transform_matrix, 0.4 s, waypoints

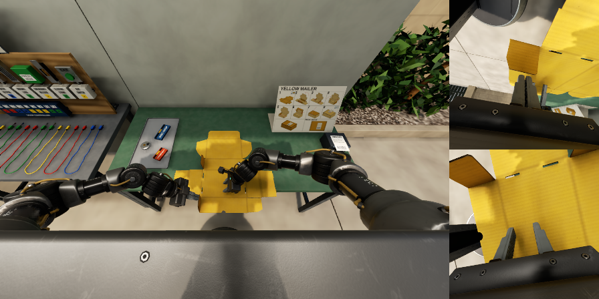R 397 -4 51, 0 41 -91, 100 -2 -1, 34. L 327 135 105, 0 -61 -80, 100 -1 0, 2. Base. Head 0 56. Camera 120 2 811, 56 0 -83, 0 -100 0
right matrix: 0.021 1.000 -0.003 0.397 0.911 -0.018 0.412 -0.004 0.412 -0.012 -0.911 0.051; gripper: 0.034
left matrix: 0.012 1.000 -0.005 0.327 0.796 -0.013 -0.605 0.135 -0.605 0.004 -0.796 0.105; gripper: 0.002
base: 0.000 0.000 0.000
head: -0.001 0.978

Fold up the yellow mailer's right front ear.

right matrix: 0.020 1.000 -0.002 0.362 0.870 -0.017 0.493 -0.099 0.492 -0.012 -0.870 0.047; gripper: 0.000
left matrix: 0.015 1.000 -0.016 0.390 0.865 -0.021 -0.501 0.050 -0.501 -0.007 -0.865 0.110; gripper: 0.071
